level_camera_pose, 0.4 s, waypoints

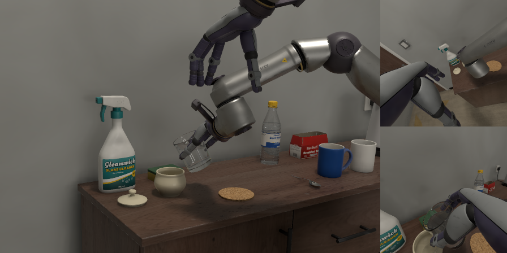R 9 331 1274, -59 72 37, 34 -19 92, 68, tips 17 6 139, 26 90 138, 5 90 137, -15 90 133. L 79 109 932, 0 100 0, 75 0 -66, 106, tips 17 12 136, 28 -115 137, 6 -116 138, -18 -116 134. Camera 465, 1 21 98, 100 -2 0
R502583569441572537534481592068t500500500i500500500m500500500r500500500 L520527483500600500575500434106t500500500i500500500m500500500r500500500

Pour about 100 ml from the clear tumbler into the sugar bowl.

R502585569453580537531476592053t502534498i498479497m500488498r500494499
